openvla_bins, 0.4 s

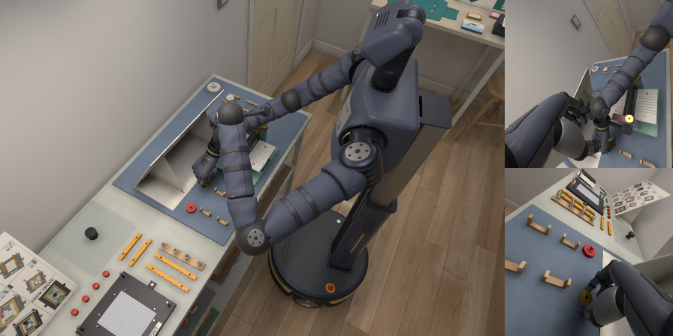R -176 59 1379, -4 57 82, -68 59 -44, 11, tips 15 28 124, 15 64 126, 7 44 69, -9 40 61, -21 39 55. L -77 -108 1113, -4 57 82, 27 80 -55, 34, tips 15 -23 125, 21 -72 125, 4 -71 126, -12 -72 122, -27 -74 109. Base. Camera 1194, 4 -57 -82

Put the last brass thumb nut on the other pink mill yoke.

128 123 120 128 128 128 0 128 128 128 128 128 128 128 128 124 128 129 126 128 129 126 128 128 128 128 128 128 90 128 128 128 128 128 128 128 128 128 128 128 128 128 128 128 128 128 128
